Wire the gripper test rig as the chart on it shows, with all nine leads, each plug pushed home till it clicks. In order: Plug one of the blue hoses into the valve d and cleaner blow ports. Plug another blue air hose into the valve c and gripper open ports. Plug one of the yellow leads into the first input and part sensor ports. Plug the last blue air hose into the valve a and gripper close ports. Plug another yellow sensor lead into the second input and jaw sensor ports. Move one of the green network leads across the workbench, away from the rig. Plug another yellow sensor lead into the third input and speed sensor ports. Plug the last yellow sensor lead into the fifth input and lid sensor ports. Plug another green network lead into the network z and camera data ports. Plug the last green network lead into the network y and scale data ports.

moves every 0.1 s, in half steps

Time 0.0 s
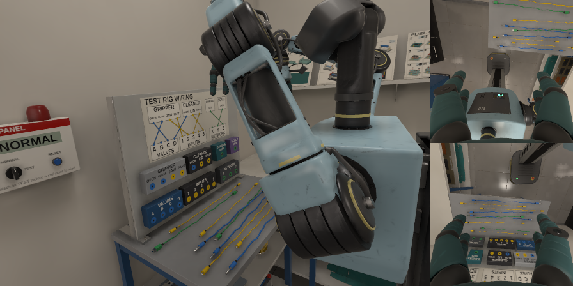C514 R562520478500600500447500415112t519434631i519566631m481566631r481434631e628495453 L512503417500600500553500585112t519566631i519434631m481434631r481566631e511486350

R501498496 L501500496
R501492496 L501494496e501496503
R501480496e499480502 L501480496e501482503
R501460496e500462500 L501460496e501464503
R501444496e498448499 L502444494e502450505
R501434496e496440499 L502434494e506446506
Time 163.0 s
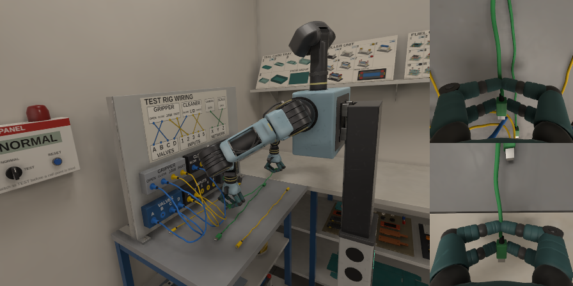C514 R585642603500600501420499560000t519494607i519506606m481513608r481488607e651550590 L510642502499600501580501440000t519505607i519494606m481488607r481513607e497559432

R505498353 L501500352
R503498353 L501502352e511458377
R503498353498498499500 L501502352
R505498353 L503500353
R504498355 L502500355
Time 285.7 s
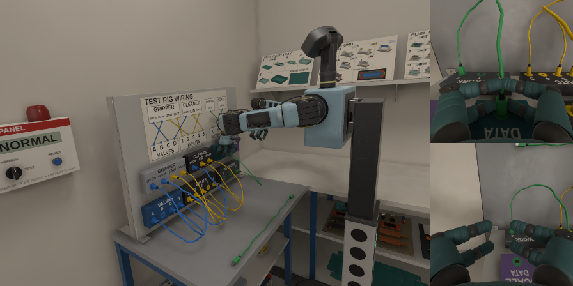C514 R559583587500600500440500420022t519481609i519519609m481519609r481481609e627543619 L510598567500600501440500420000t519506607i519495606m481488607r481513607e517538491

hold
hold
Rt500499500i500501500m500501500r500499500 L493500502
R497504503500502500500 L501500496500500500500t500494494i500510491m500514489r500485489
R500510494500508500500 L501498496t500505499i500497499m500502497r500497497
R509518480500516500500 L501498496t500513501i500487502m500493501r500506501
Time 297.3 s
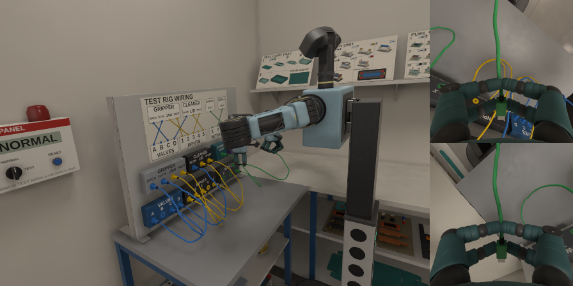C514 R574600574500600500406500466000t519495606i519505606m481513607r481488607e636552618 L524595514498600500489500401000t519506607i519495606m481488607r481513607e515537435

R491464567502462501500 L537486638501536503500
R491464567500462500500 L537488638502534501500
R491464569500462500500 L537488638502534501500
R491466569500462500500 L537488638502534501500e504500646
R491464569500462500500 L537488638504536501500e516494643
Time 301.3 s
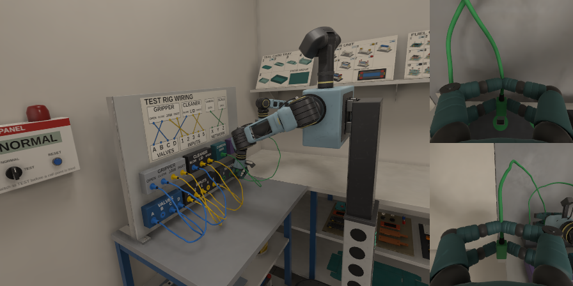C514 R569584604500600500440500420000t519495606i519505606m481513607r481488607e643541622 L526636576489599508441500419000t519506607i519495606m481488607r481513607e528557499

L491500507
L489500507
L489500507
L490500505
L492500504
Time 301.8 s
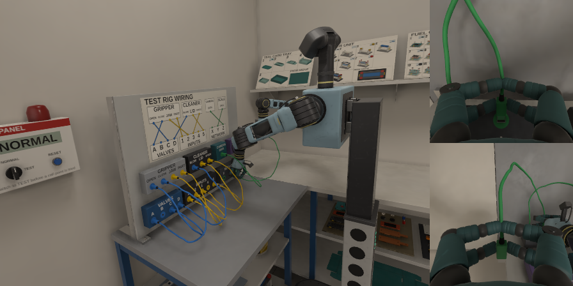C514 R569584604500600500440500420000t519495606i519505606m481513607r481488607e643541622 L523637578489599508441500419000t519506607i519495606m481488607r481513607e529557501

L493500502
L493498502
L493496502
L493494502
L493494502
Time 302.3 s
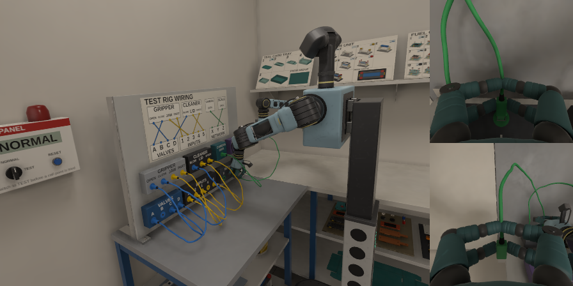C514 R569584604500600500440500420000t519495606i519505606m481513607r481488607e643541622 L523636579489599508441500419000t519506607i519495606m481488607r481513607e530557502

L493492502
hold
hold
hold
Lm500519483
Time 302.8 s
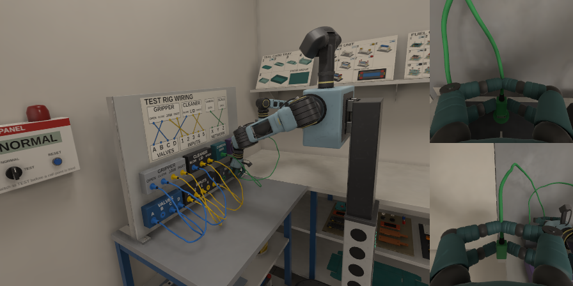C514 R569584604500600500440500420000t519495606i519505606m481513607r481488607e642541622 L522636580489599508441500419000t519506607i519495606m481488607r481513607e530556502

hold
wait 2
L493498502
L490498503
L487498506
L485498507
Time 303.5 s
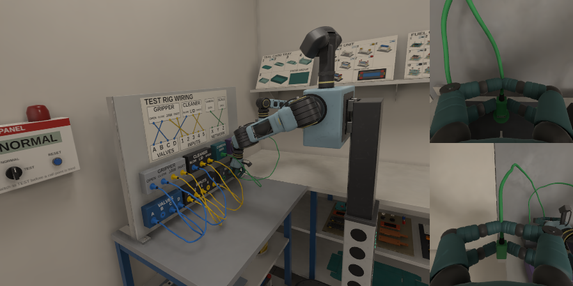C514 R569584604499600501440500420000t519495606i519505606m481513607r481488607e642541622 L522636580489599508441500419000t519506607i519495606m481488607r481513607e531557503

L482498510
L479498512
L479498512
L476498513
hold
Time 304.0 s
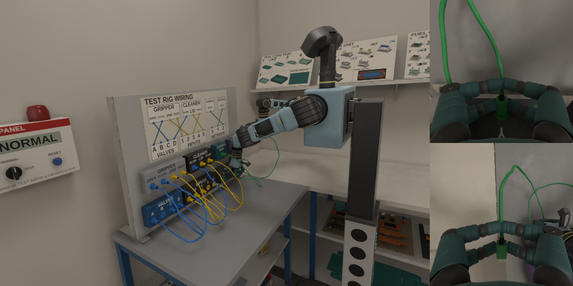C514 R569584604500600501440500420000t519495606i519505606m481513607r481488607e642541622 L520636581489599508441500419000t519506607i519495606m481488607r481513607e532556504

Lr500480483
L485500507500500500500
L485500507
hold
hold
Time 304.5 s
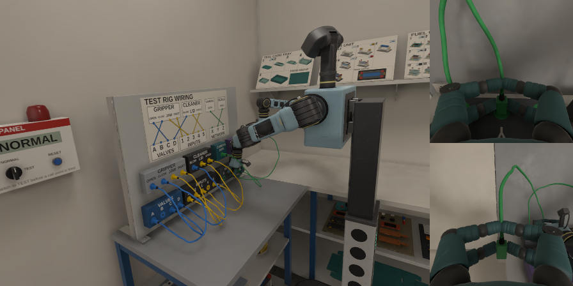C514 R570584603499600501440500420000t519495606i519505606m481513607r481488607e642541622 L520635581488599509441501419000t519506607i519495606m481488607r481513607e532556504

L493500502r500481483
L501500496500500500500t500494494i500511490m500513489r500485489
L502500494t500504500i500498499m500503497r500496497
Lt500512502i500488502m500494501r500505501
L501498496t500513503i500485503m500493502r500506502
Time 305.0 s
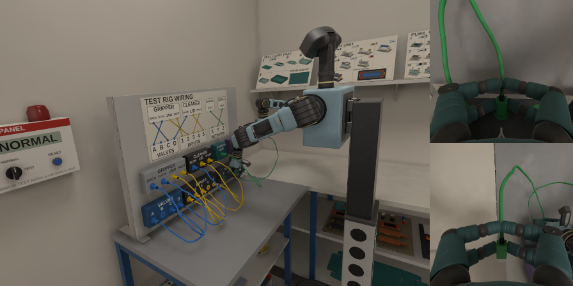C514 R569585604500600500440500420000t519495606i519505606m481513607r481488607e642541622 L520636581488599510441501419003t519510607i519492606m481486607r481515608e531556503

L504494495t500512502i500486503m500493502r500506502
L512476489t500505500i500493501e486484493
L524460481t500501500i500498500m500499500r500501500
L553456470496500494500t500498500i500501500
L581456463491500488500
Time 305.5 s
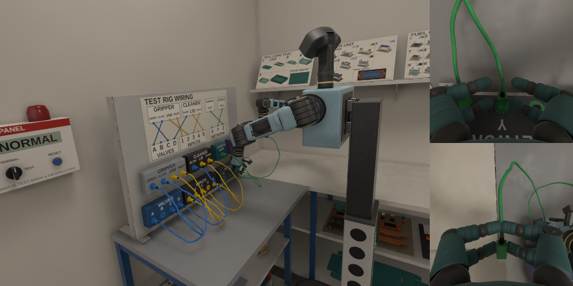C514 R569584604500600500440500420000t519495606i519505606m481513607r481488607e643541623 L524631579488599509441501419024t519520609i519480609m481480609r481520609e527554500

L580434471488502485500
L562404486489502488500
L534374495491502490500e483446505
L516360497e483438507
L508352496e482434502
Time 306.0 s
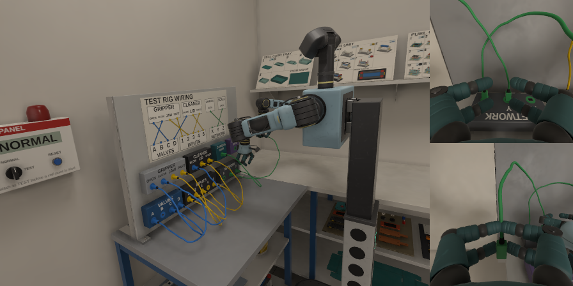C514 R569584604500600500440500420000t519495606i519505606m481513607r481488607e643541622 L535616576495600504440500420022t519519609i519481609m481481609r481520609e523547499

L501352492497500497500e485438501
L492366470497500497500e476440483
R498500493 L482388443497500497500
R483504483 L470422409497500497500
R462508468500498500500 L460450382497500497500
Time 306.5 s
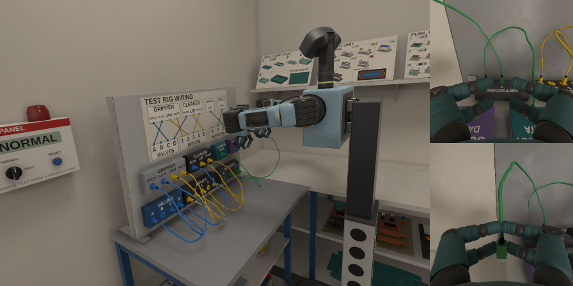C514 R569585604500600500440500420000t519495606i519505606m481513607r481488607e642541622 L533588569497600503440500420022t519519609i519481609m481481609r481520609e517536493

R433516449 L454470365496500494500
R411520433e400510476 L453480363
R395526423500498500500 L461486381
R393528425 L471490407
R401538442 L484494442
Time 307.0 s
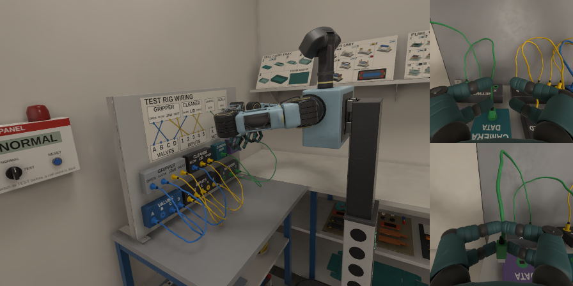C514 R552589592501600500441500420000t519495606i519505606m481513607r481488607e623544617 L525584545499600502440501420022t519519609i519481609m481481609r481520609e510535470

R416548468501498503500 L493496470496500499500
R436550497
R452542515
R471526515
R486512510
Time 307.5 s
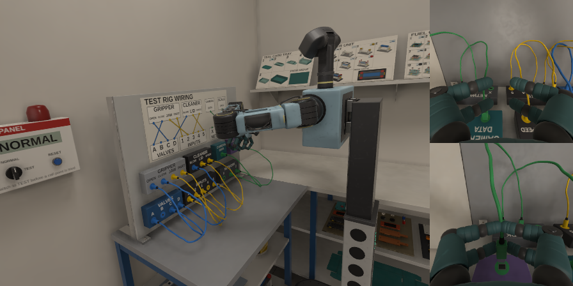C514 R539597589501600500441501419000t519495606i519505606m481513607r481488607e612546610 L524583542500600500440500420022t519519609i519481609m481481609r481520609e509535467

hold
hold
hold
hold
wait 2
R504500501 L504500501
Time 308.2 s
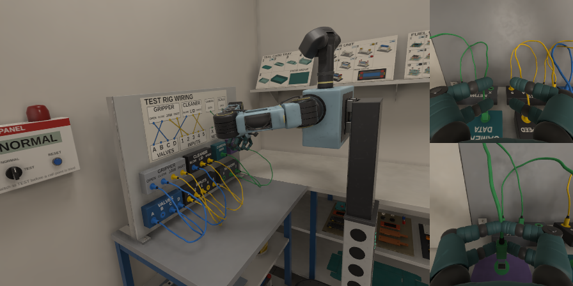C514 R537598590500600500441500419000t519495606i519505606m481513607r481488607e611547610 L524583542500600500440500420022t519519609i519481609m481481609r481520609e510535467

hold
hold
hold
hold
R497498503
R492498506
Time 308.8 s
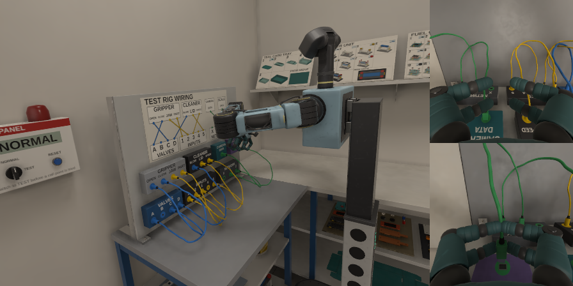C514 R537598590500600500441500419000t519495606i519505606m481513607r481488607e612547610 L524583542500600500440500420022t519519609i519481609m481481609r481520609e510535467

R487498508
R485498507
R487498506
R490498505
R494500506
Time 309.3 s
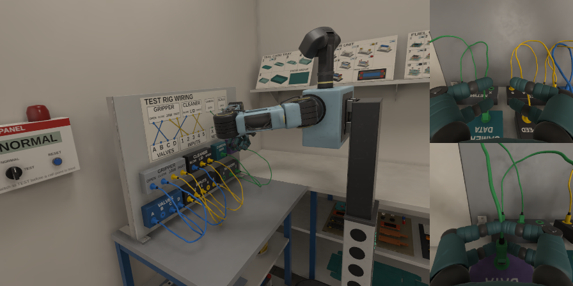C514 R535598592500600500441500419000t519495606i519505606m481513607r481488607e609546609 L524584542500600500440500420022t519519609i519481609m481481609r481520609e510535467

R494500504 L503498499
R494500504
R494498504
hold
hold
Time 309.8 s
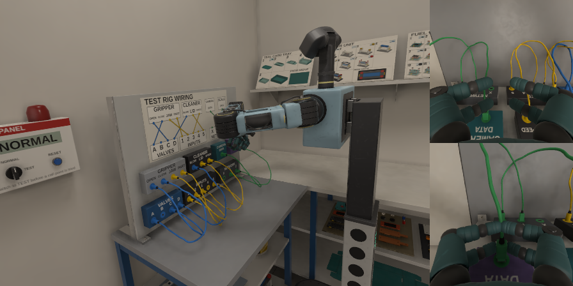C514 R533598593500600500441500419000t519495606i519505606m481513607r481488607e608546608 L524583542500600500440500420022t519519609i519481609m481481609r481520609e510535467

hold
R499500504
R496500505
R494500506
R493498508
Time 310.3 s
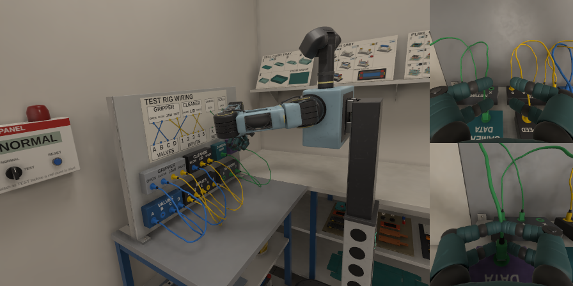C514 R533598593500600500441500419000t519495606i519505606m481513607r481488607e608546608 L524583542500600500440500420022t519519609i519481609m481481609r481520609e510535467

R490498509
R488500511
R485500512
R485500514
R485500512
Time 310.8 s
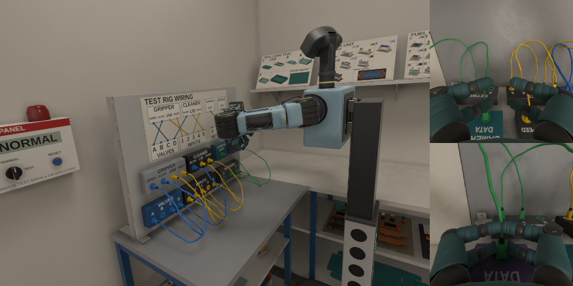C514 R531598594500600500441500419000t519495606i519505606m481513607r481488607e607546607 L524583542500600500440500420022t519519609i519481609m481481609r481520609e510535467

hold
R488500511r500519483
hold
hold
hold
R496498505t500509493i500486487m500483486r500517486 L491494484502500501500t500503500i500497500m500497500r500502500
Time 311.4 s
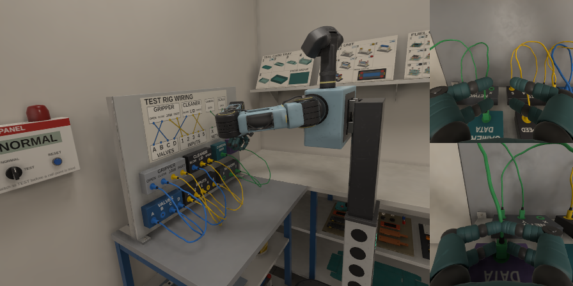C514 R531598594499600501441500419000t519495606i519505606m481513607r481488607e606546606 L525583542500600500440500420022t519519609i519481609m481480609r481520609e510535467

R504498499t500499498i500497495m500492494r500508494 L488486462501500503500
R505498498500500500500t500488502i500512501m500504500r500495500 L481474432504500506500m500498500r500502500
Rt500487503i500517503m500509502r500491502 L481464409506500508500
Rt500483504i500519504m500510502r500490502 L482456392506500508500e507474382
R508494496i500511502e497494501 L484456388506500508500
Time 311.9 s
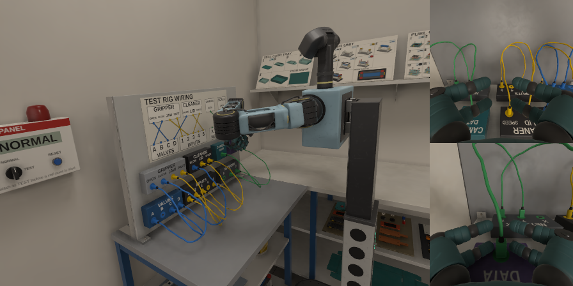C514 R531598594499600501441500419025t519479609i519521609m481521609r481479609e607546608 L520577527495600504440501420028t519522609i519478609m481478609r481522609e509533453

R511476493t500496500i500504500m500503500r500497500 L489460403504500508500
R516460491 L492470425502500505500
R536450476i500499500m500499500 L497480454
R558448461t500501500 L499490478499500502500
R585450451 L500496494
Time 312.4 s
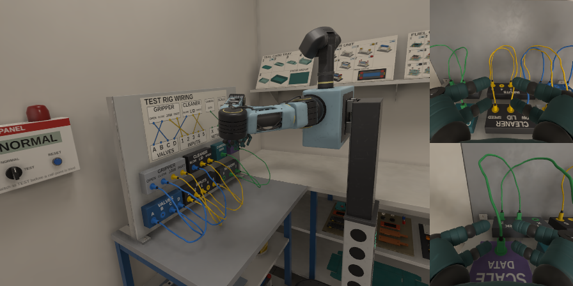C514 R537590590498600501441500419028t519478609i519522609m481522609r481478609e610544610 L519573515492599507440501420028t519522609i519478609m481478609r481522609e513530437

R602452455500500500500
R614452478502500501500
R620452502503502503500
R621450523503502503500e602480542
R620452533503502503500e613472540
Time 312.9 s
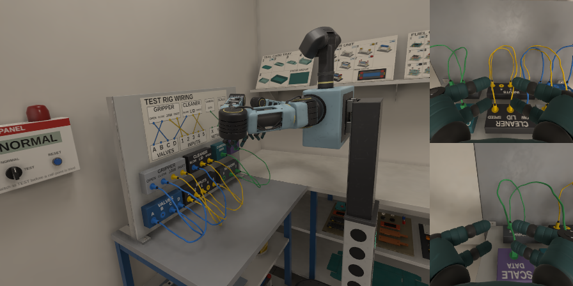C514 R559581588495600503441500419028t519478609i519522609m481522609r481478609e626542619 L519573515492599506440500420028t519522609i519478609m481478609r481522609e513530437

R617452536503502503500e614470531
R611454534503502503500e612474520
R594462528503502503500
R573472521
R546484514
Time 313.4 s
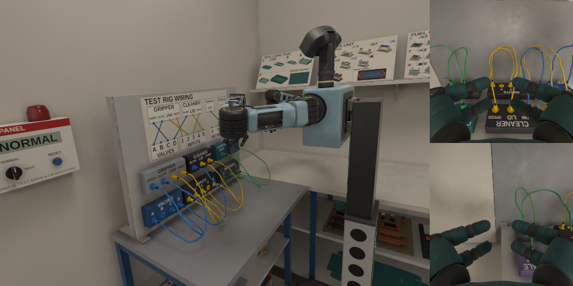C514 R578573595491599505440499420028t519478609i519522609m481522609r481478609e648537623 L519572515492599506440500420028t519522609i519478609m481478609r481522609e513529437

R523492506501500498500
hold
hold
hold
hold
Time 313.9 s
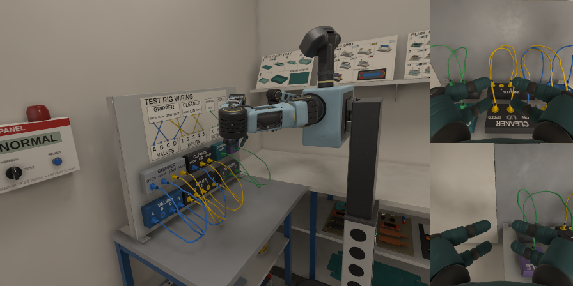C514 R579572595492600506440500420028t519478609i519522609m481522609r481478609e651536623 L519573515492599506440500420028t519522609i519478609m481478609r481522609e513529437

hold
hold
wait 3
L503498497
hold
hold
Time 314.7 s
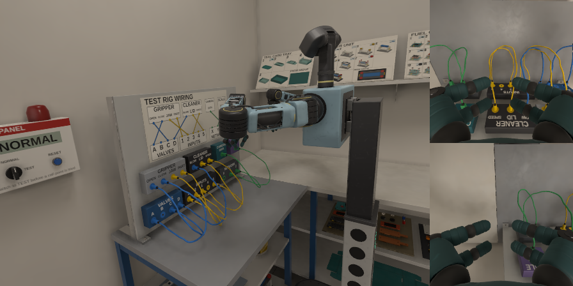C514 R579572595492600506440500420028t519478609i519522609m481522609r481478609e651536623 L519572515492599506440500420028t519522609i519478609m481478609r481522609e513529437

hold
hold
hold
hold
hold
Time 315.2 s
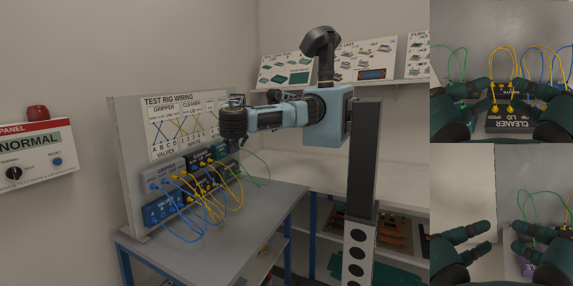C514 R579572595492600506440500420028t519478609i519522609m481522609r481478609e651536623 L519572515492599506440500420028t519522609i519478609m481478609r481522609e513529437

hold
hold
hold
hold
hold
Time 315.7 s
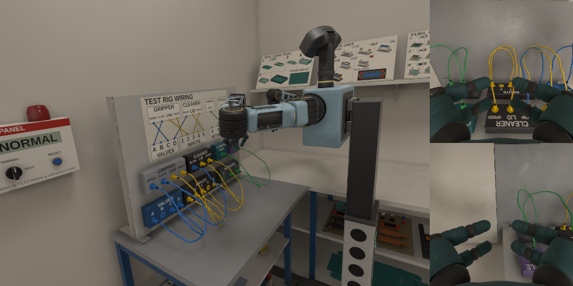C514 R579572595492600506440500420028t519478609i519522609m481522609r481478609e651536623 L519572515492599506440500420028t519522609i519478609m481478609r481522609e513529437

done
